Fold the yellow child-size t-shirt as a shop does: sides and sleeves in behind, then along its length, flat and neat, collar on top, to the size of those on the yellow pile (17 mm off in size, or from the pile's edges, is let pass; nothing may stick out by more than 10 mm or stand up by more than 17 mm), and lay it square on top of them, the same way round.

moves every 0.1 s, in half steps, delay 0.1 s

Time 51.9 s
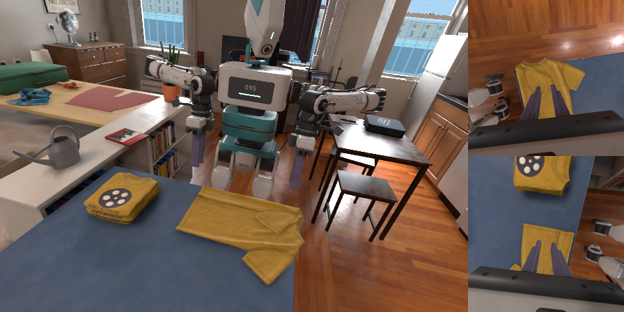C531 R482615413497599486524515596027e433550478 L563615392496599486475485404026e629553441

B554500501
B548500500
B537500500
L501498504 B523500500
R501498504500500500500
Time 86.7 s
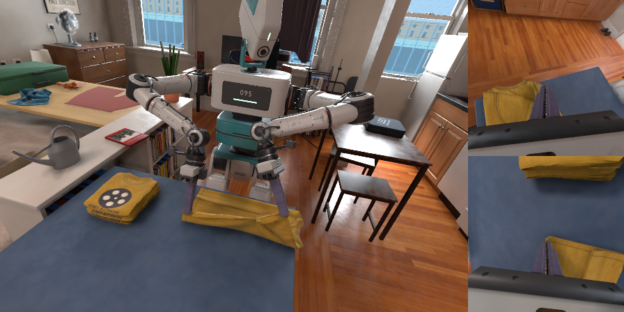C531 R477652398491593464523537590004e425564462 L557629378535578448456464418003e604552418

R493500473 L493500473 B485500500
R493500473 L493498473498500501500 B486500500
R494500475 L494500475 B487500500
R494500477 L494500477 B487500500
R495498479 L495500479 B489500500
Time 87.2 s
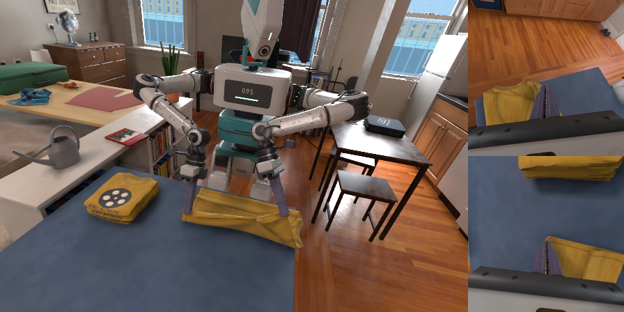C531 R478653398491593464523537590004e429565468 L557629379535577447457463418003e604553425

R494498483 L497500484 B491500500
R496500487 L496500487 B493500500
R497502492 L497500492 B496500500
L499500496
R499500498
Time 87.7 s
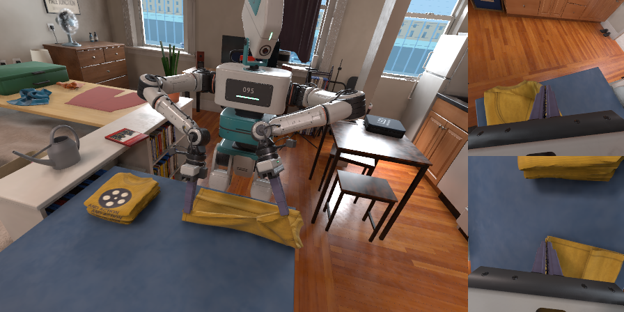C531 R477652398491593464523537590004e431566470 L557629379535577447457463418003e604554428

hold
hold
hold
hold
R501500502498500501500 L501500504498498501500
R501500502496500501500 L504500511496496501500
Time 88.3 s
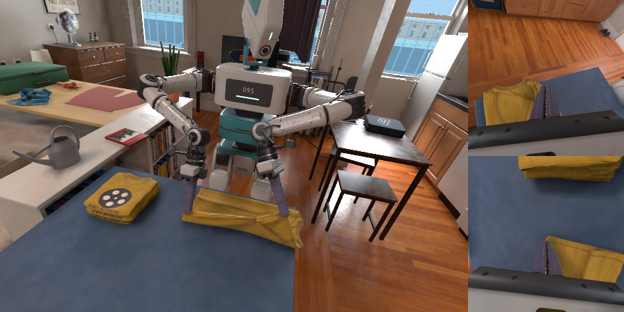C531 R478652398491593464523538590004e431566470 L557629379535577447457463418003e604554428

R499500504494500502500 L507500521492494503500
R501500510491500503500 L508500531489490504500
R502500512486500503500 L512504542485486505500
R503500514484500503500 L515508550482484508500
R503502516484500503500 L515514552480482511500
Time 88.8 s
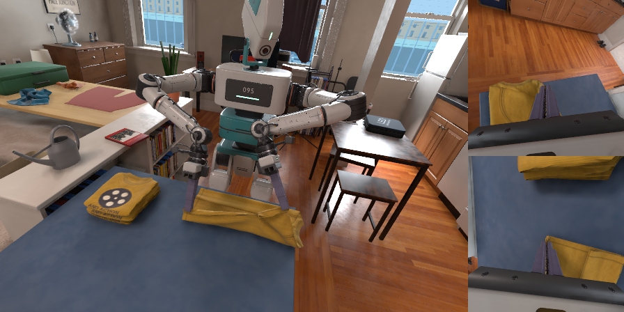C531 R478652401488588454522547586004e428566472 L560630388537572441467451419003e605555428

R505504515483500506500 L513520552479482513500
R503506514483500506500 L513526552479484513500
R503506514482500504500 L512530549478486516500e492526494
R503508514480500504500 L513536544479486518500
R502508512480500504500 L511540540479486520500
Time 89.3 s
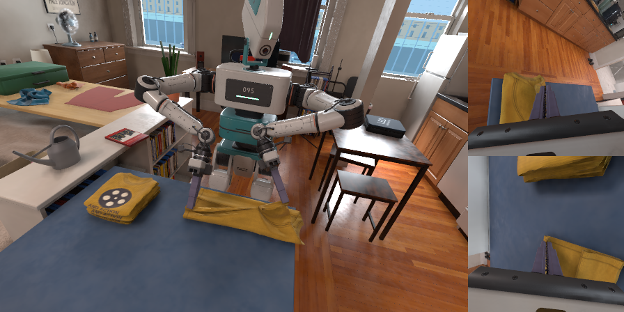C531 R479654405485579440519562576004e427569473 L563637402535564432487432428003e604563426

R503510509480500504500 L510544535479488520500
R502508506480500504500 L508544529481492519500
R500510506483500506500 L505542521484494520500
R502508506483500506500e507520496 L505540515484494520500
R501508504484500503500e509516495 L506536511484496516500
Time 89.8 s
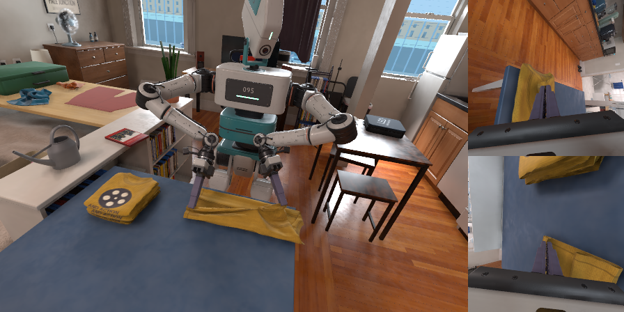C531 R479656407482566427516575564004e428576473 L565649409529558424507419441003e603576426

R501506502488500502500e506518498 L503530508487498513500
R500506500491500503500 L501524504491500511500
R500502500492500503500 L503520501492500509500
R500502500494500502500 L502514499
L500508500497500503500
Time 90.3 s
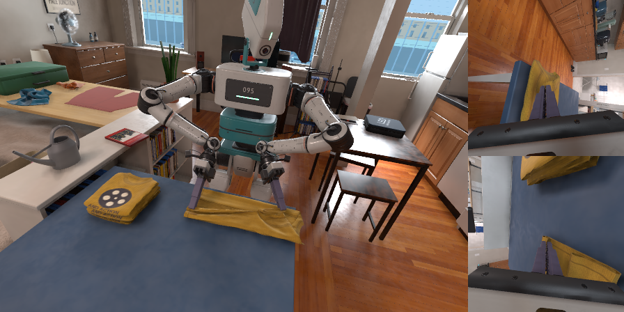C531 R480657407480559422514581558004e429580472 L566655410525554419514416448003e602582427

hold
hold
hold
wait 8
L499496498501500497500
R500498500502500499500 L498488494504500494500e492480496
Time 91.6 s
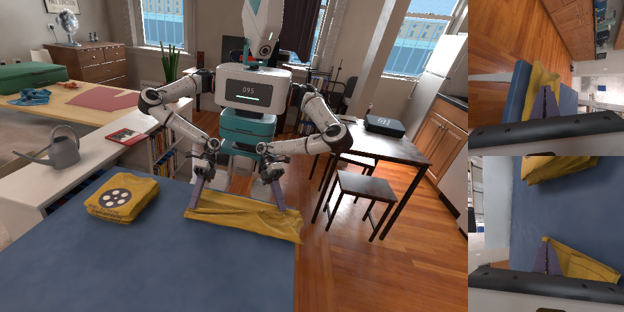C531 R480657407480559422514581557004e429580472 L566656410524553419515415449003e602582427

R499496498508500497500 L494478489508500491500e496466493
R499494496511500496500 L491470486513502487500e503462495
R498492494514500497500 L490462478517504482500
R499490492516500497500 L488456470520506478500
R499492492518500496500 L487458467522506478500
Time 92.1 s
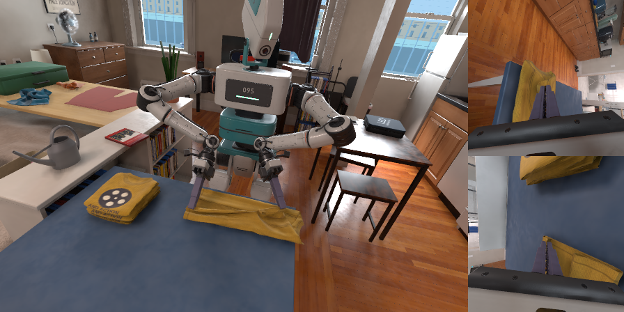C531 R479656406482567428516575565004e428575473 L564648406530559425503421439003e602571426

R499492490518500496500 L488462464522508478500
R498494488519500494500 L487464460522512478500
R497492486519500494500 L486466458523514480500
R497494486518500496500e505474496 L486472458520514485500e503480503
R498496488516500497500e509478495 L489478460518514485500e501470504
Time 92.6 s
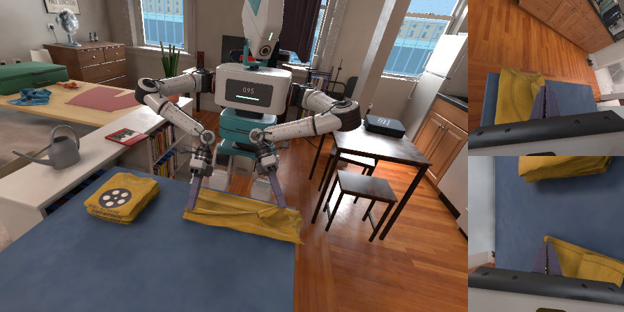C531 R479654403485579440519562576004e428568472 L560638395536567435482437425003e603561426

R499498490514500497500 L491486467515512489500
R499498492509500497500 L491488473511508490500
R500498494506500498500 L494492483506506494500
R499500496504500499500 L499496490503504497500
R499500498500500500500 L501500497500500500500
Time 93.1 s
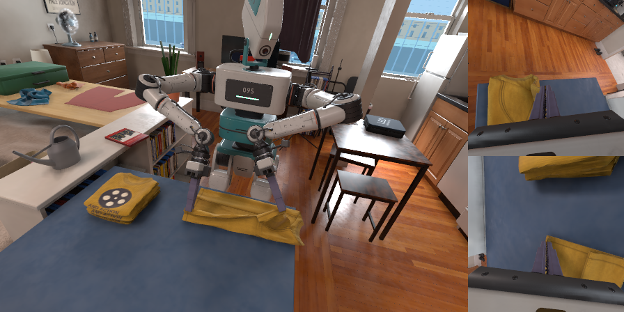C531 R478653400487585448521553582004e429566472 L558634388537571440470448420003e602556427

R501500502498500501500 L502502506499498503500
R502502506494500502500 L503506514493496504500
R501502508492500503500 L504510518490494508500
R501504508491500503500 L506516523487490511500
R501504510486500503500 L506520530484488514500
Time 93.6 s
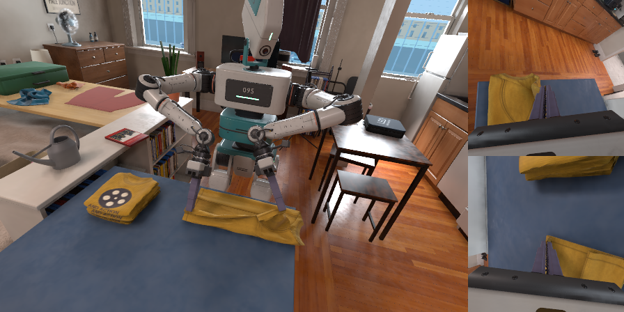C531 R479653401486582444520557579004e428568472 L558636391536569437476442422003e602559427

R502506512482500504500 L507526534482488515500
R502506512482500504500 L506530532480486515500
R503506509483500506500 L508534529479488518500
R503506508483500506500 L507536527479490520500
R503506508484500503500 L506536525480492522500e493536498
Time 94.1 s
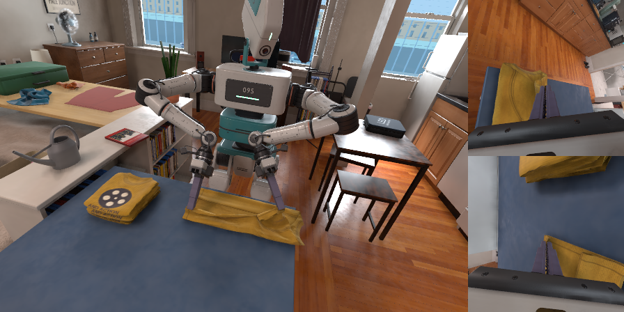C531 R479655404483571432517570569004e428573472 L560644399533562429495426433003e601569426

R501508508484500503500e509516495 L505538521481494519500
R500508506486500503500e511512494 L504536518485496518500
R503506503489500504500e506520498 L503532516487496517500
R501506504491500503500 L502528512487498513500
R501506502492500501500 L501522508491498510500
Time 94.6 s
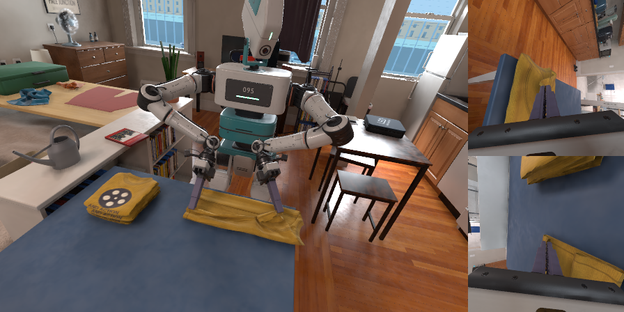C531 R480657406481562424515579560004e429578472 L562653405526555421512417446003e599578426

L501514504494498506500
R501502502498500501500 L501508502
L500504500499500503500
hold
L502500499500500500500
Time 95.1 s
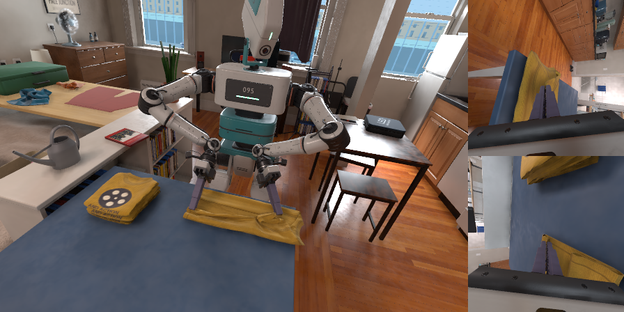C531 R480658406481559422514581557004e430580472 L562656405524553419516415449003e599581426

hold
R497500499500500500523 L500500500500500500523
R497498499 L500498500
R499496498
L501496497
